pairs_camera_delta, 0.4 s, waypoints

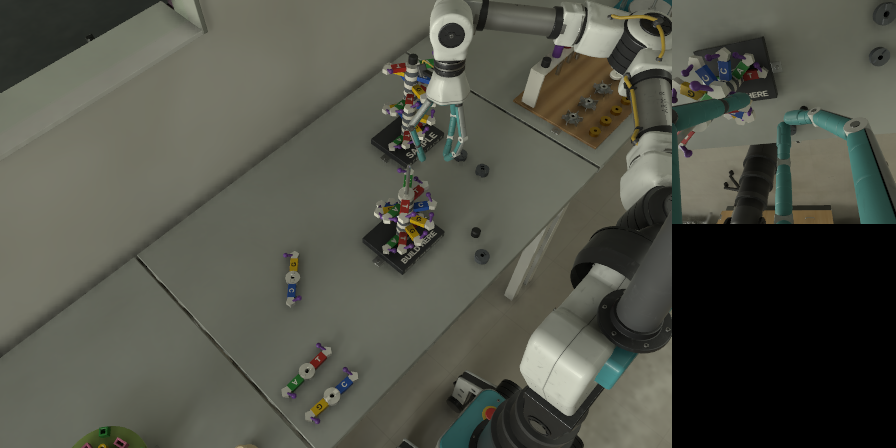R 237 -151 1237, 9 72 69, 99 -10 -3, 28, tips 0 -47 200, 6 3 200, -6 3 199. Base. Camera 1936, -6 -54 -84

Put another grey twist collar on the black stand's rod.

position x=+119 y=-30 z=+133 rotation rx=+3.7 ry=-17.8 rz=-22.6 grip=-1 thumb thumb_x=+0 thumb_y=+0 thumb_z=+0 index index_x=-1 index_y=+0 index_z=+0 middle middle_x=+0 middle_y=+0 middle_z=+0 | base forward=+0 left=+0 turn_left=+0.0
